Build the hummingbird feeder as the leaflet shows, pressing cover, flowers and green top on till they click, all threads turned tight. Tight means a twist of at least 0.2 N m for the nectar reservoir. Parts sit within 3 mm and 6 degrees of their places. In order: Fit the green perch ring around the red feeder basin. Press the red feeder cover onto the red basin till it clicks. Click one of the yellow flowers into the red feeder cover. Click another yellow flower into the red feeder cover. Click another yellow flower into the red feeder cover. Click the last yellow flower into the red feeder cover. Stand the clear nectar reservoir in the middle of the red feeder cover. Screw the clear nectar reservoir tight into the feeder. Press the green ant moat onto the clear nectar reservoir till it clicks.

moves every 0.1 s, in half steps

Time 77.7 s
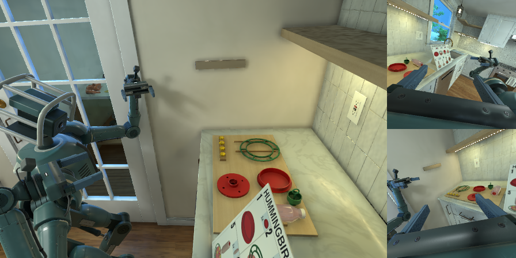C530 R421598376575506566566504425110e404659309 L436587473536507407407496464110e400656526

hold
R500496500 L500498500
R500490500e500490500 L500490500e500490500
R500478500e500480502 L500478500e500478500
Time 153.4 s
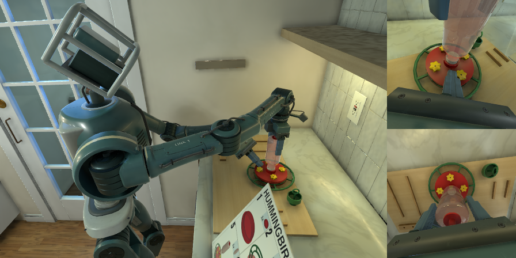C530 R574631428500600499514499401072e517584380 L564659434561558446433500425000e461641487

R501500502500396500500e499494498
R502502501500420500500
R502502499500462500500
R500502500500490500500
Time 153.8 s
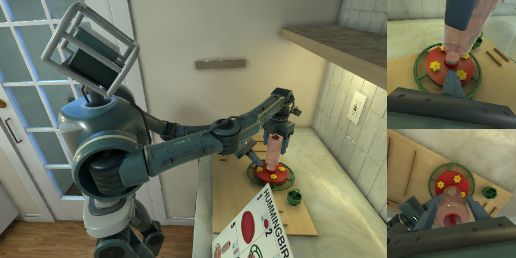C530 R574632428501600499557498418072e517583380 L564659434561558446433500425000e461641487

hold
hold
hold
R502500499500500500481
R501500498
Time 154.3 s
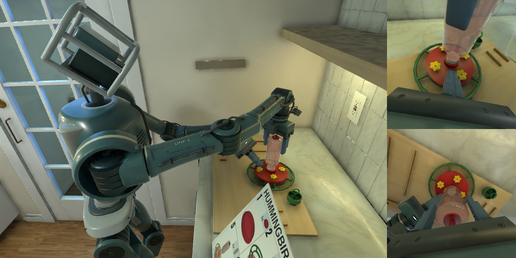C530 R574631428501600499557498418066e517583379 L564659434561558446433500425000e461641487

hold
R500502500500508500500
R502502501500546500500
R502502501500588500500
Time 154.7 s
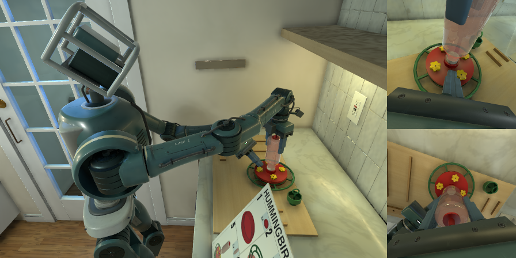C530 R574631428501600499536498407057e517583379 L564659434561558446433500425000e461641487

R502502501500608500494
R502502501500610500500
R502502501500610500500e498496499
R500502500501610498500
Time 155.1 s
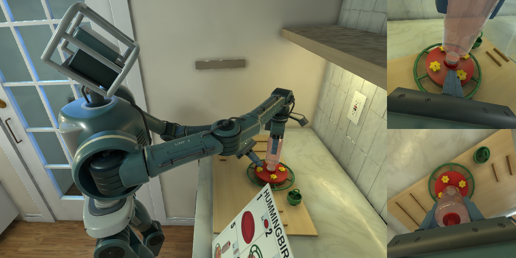C530 R574632428501600499456499410057e517583379 L564659434561558446433500425000e461641487

R502502501501610498500
R502502501500610500500
R502502501500612500500
R502502501501610498500
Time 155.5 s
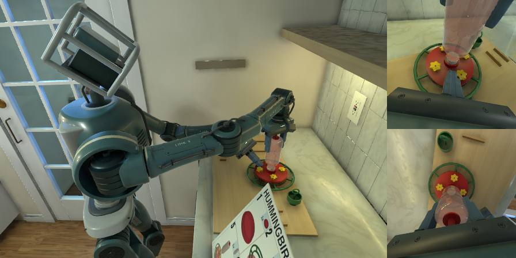C530 R573632428501600499404500473057e517584379 L564659434561558446433500425000e461641487

R502502501501610498500e502494499
R502502501500610500500
R502502501498610499500
R502502501499610498500
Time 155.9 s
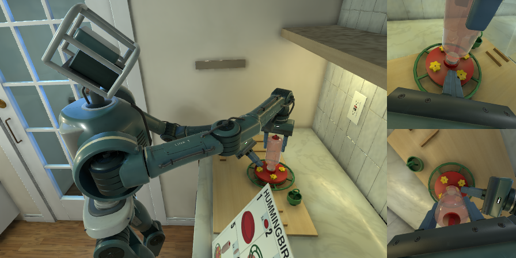C530 R573632428501600499415501552057e517584379 L564659434561558446433500425000e461641487

R502502501501612498500
R502502499500612500500
R502502501498610499500
R502502501498610499500e497494503
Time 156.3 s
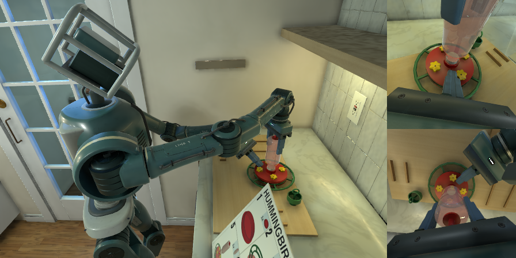C530 R573632428501600499482501598057e517585379 L564659434561558446433500425000e461641487

R502502499498610499500
R502502499498612499500
R502502501498612499500
R502502499498610499500
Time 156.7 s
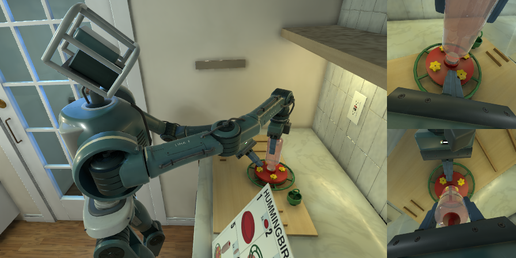C530 R574632428501600499561501579057e517584379 L564659434561558446433500425000e461641487

R501500498498610499500
R501500498500610500500
R500500500500610500500e501494498
R500500500498612499500
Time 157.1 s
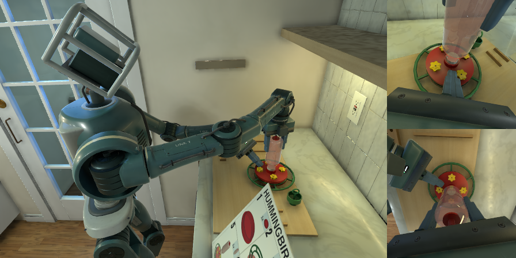C530 R574632428501600499600499508057e517584379 L564659434561558446433500425000e461641487

R500500500498610499500
R500500500500602500500
R500500500500564500500
hold
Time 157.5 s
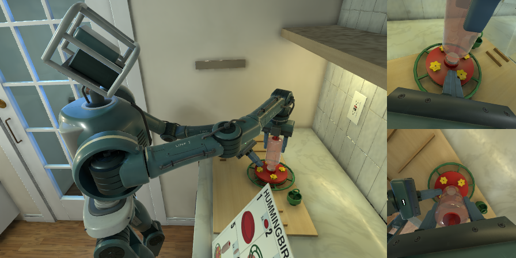C530 R574632428501600499588499452057e517585379 L564659434561558446433500425000e461641487

hold
hold
hold
R500500500500500500512
hold
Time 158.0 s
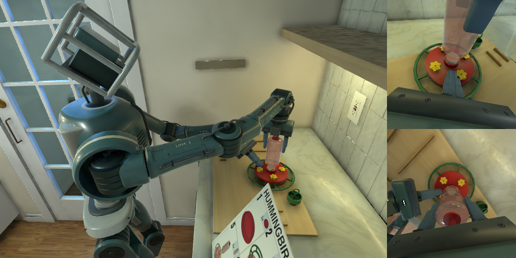C530 R573632428501600499587498451065e517585378 L564659434561558446433500425000e461641487

hold
hold
R502502501499476502500
R502502501499432502500
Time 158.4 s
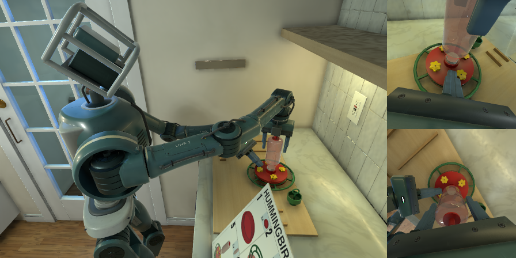C530 R574632428501600499593499464069e517585379 L564659434561558446433500425000e461641487

R502500501500402500500
R500500500500392500500
R501502498500390500500e503494497
R502502501498390499500
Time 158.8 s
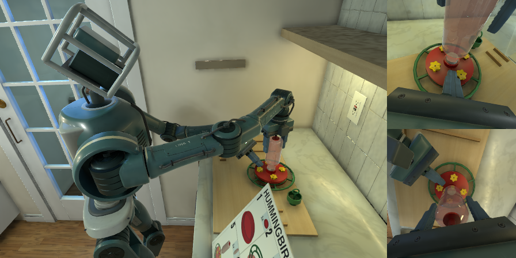C530 R574632428501600498590500543069e517584379 L564659434561558446433500425000e461641487

R502500501500390500500
R500500500499390502500
R502502499499390502500
R502502501499390502500
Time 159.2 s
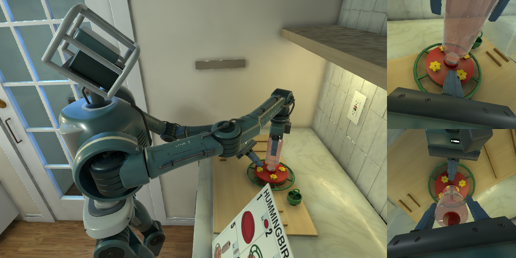C530 R574632428501600499529501596069e517585379 L564659434561558446433500425000e461641487

R499502502500390500500e503494497
R500500500500390500500
R502500499500392500500
R502502501498392501500
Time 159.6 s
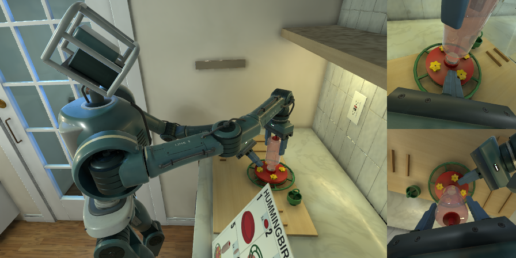C530 R574632428501600499450502586069e517584378 L564659434561558446433500425000e461641487

R502502501498390501500
R499502502500390500500
R500502500500390500500
R502500499499390502500e498494499
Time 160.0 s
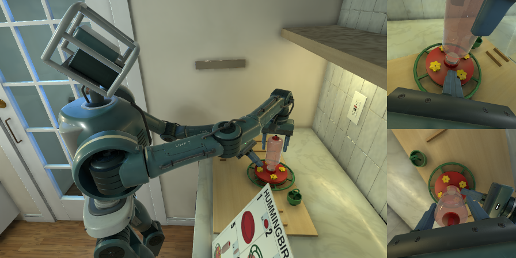C530 R574632428501600498402502521069e517585378 L564659434561558446433500425000e461641487

R502500501499390502500 Le499504498
R499502502500390500500e501496496
R500502500500390500500
R502498499500390500500
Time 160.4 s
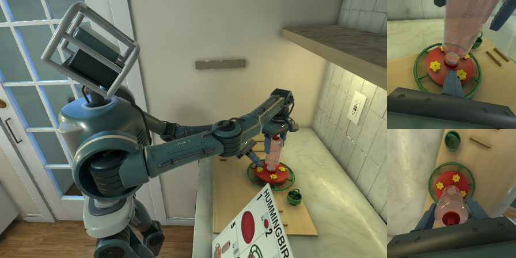C530 R574632428501600499419500441069e517584378 L564659434561558446433500425000e461641487

R502502501499390502500
R502502501499392502500
R500502500500390500500
R500500500500390500500
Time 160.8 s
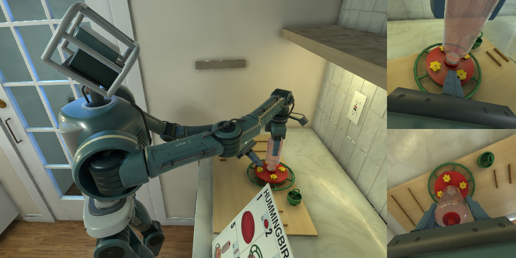C530 R573632428501600499488499401069e517584378 L564659434561558446433500425000e461641487

R502500501500392500500e501494504
R502502501500392500500
R502500501500414500500
R502500501500458500500
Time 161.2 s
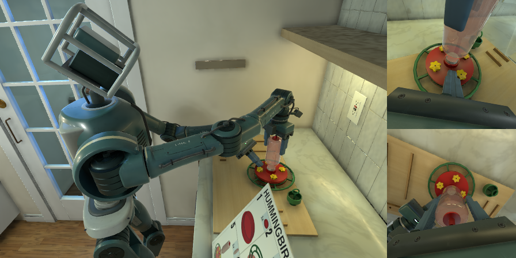C530 R574632428501600499554499416069e517584378 L564659434560558446433500425000e461641487

hold
hold
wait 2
R500500500499500502484
hold
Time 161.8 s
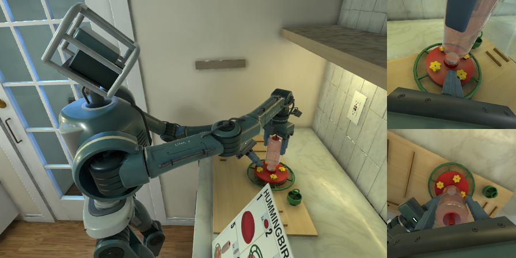C530 R574632428501600499555498416069e517584379 L564659434560558446433500425000e461641487

R502500501
hold
R502502501
hold
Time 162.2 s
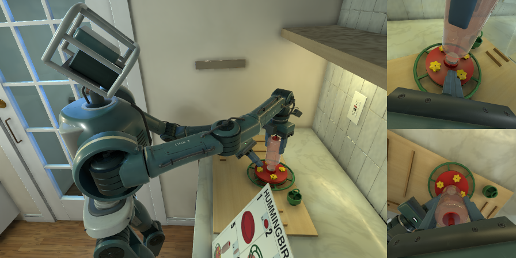C530 R574632428500600499555499416057e517584379 L564659434560558446433500425000e461641487

R502502501499524498494
R502502501499568498500
R502502501501600498500
R502502501501610498500e504496495
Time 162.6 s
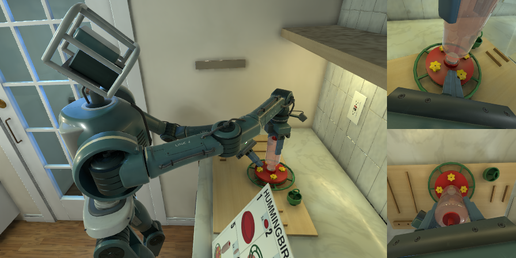C530 R573632428501600499503499400057e517584379 L564659434561558446433500425000e461641487

R502502501498610499500
R502502501498610499500
R502502501499612498500
R502502499499610498500
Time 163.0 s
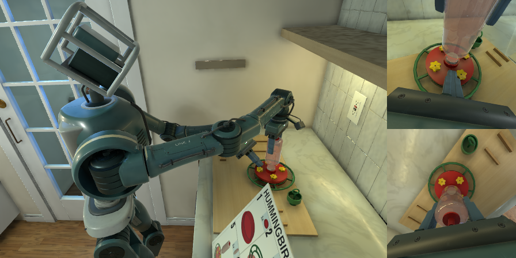C530 R573632428501600499428500431057e517584379 L564659434561558446433500425000e461641487

R502502499500610500500
R502502499498610499500e498494501
R500502500498610499500
R501502498498610499500
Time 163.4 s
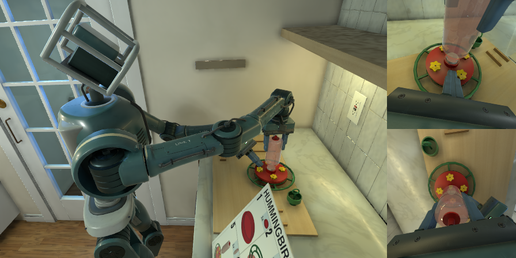C530 R574632428501600499400501506057e518584378 L564659434560558446433500425000e461640487

R501502498500612500500
R501502498500612500500
R500502500498610499500
R500502500498610501500e493496509
